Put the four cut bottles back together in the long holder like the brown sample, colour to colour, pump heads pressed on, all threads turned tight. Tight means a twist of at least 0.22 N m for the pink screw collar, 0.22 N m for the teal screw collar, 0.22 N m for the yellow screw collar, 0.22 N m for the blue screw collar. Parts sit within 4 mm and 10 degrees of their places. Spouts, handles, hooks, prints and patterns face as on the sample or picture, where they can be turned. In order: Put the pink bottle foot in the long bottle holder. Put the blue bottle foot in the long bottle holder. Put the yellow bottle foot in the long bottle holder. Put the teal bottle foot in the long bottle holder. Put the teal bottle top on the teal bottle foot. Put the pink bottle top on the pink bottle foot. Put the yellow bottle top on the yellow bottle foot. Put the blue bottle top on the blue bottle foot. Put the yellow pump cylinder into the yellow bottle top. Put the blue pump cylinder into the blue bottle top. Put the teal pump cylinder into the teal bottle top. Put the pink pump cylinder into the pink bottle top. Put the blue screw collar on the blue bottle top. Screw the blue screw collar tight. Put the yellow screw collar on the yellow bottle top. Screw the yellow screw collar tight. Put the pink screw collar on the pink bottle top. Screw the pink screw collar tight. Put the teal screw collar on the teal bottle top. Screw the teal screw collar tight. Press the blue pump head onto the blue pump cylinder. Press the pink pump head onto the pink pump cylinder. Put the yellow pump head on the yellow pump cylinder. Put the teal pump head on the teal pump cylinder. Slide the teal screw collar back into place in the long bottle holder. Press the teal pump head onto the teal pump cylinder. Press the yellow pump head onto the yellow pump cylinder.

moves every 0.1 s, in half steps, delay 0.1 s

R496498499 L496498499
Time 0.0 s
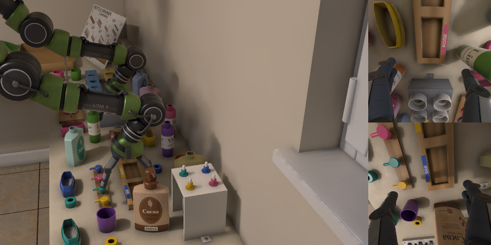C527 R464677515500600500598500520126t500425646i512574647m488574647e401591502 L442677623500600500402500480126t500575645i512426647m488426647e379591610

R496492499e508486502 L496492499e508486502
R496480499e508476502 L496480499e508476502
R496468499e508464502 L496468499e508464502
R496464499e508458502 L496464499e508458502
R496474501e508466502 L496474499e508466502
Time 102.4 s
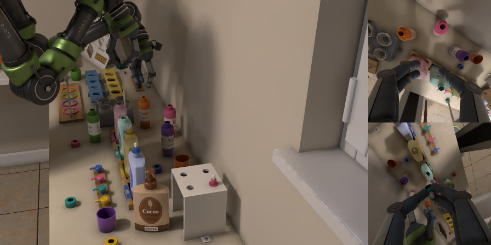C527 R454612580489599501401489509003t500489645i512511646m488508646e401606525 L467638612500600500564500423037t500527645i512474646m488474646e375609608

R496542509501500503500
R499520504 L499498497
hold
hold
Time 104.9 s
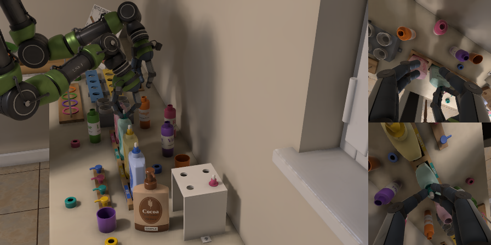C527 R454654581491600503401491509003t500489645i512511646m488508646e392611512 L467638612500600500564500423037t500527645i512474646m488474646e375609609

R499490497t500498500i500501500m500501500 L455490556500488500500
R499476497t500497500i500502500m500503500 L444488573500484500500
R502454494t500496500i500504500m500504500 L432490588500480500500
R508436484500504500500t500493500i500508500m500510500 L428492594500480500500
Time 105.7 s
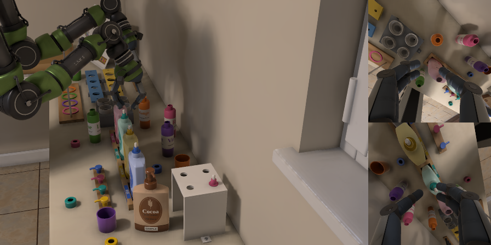C527 R458643576491600503401491514028t500477645i512522646m488522646e393611512 L449636637500600499577499436037t500527645i512474646m488474646e364611611

R578488386499522502500 L448508564502486501500
R578494386498522499500 L463512548502492501500
R578496386498522499500 L477510527502496501500
R578498386498524499500
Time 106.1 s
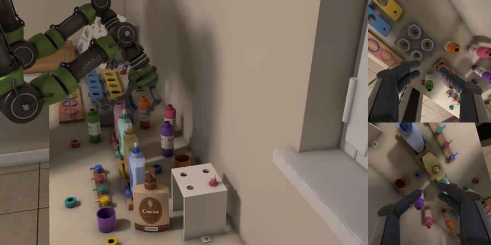C527 R473640555490599504405489528032t500475645i512523646m488524646e396611508 L439637650500600500583499444037t500527645i512474646m488474646e360612611

R578498386500524500500
R578498386500524500500 L499500497
R578498386498522499500
R578498386498522499500
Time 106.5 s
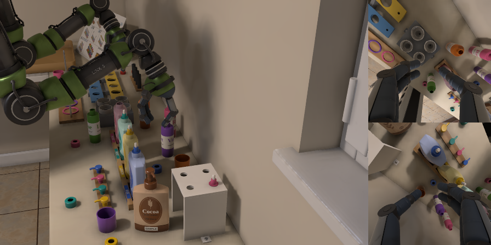C527 R485640538490599506409489539032t500475645i512523646m488524646e400610506 L438638651500600500583500444037t500527645i512474646m488474646e360612611

R579498387498522499500
R578498386500522500500
R578496386500522500500
R577496388498524499500
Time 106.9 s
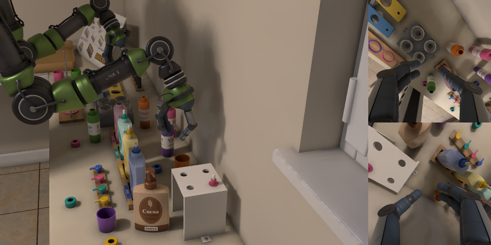C527 R499640519490599507415488551032t500475645i512523646m488524646e409608504 L438638651500600500583500444037t500527645i512474646m488474646e360612611

R577498388497524501500
R578502391497522501500
R578508397500522500500
R570518411500520500500
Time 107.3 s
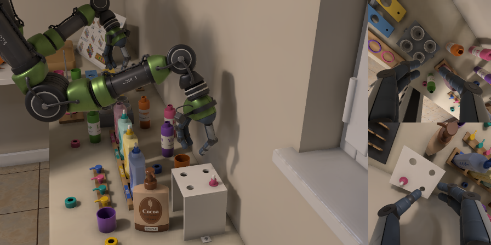C527 R514640497490599508424488563032t500475645i512523646m488524646e424602499 L438638651500600500583500444037t500527645i512474646m488474646e360612611

R552532447
R532542484
R513534505499502497500
hold
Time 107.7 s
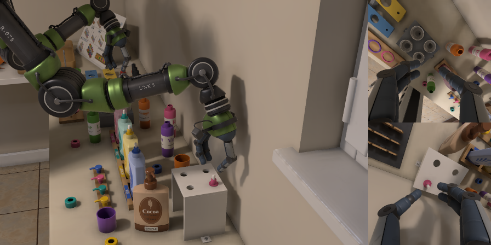C527 R523646489490599509429487569032t500475645i512523646m488524646e430599497 L439638651500600500583500444037t500527645i512474646m488474646e360612611

hold
hold
hold
R497512501t500503500i500498500m500497500
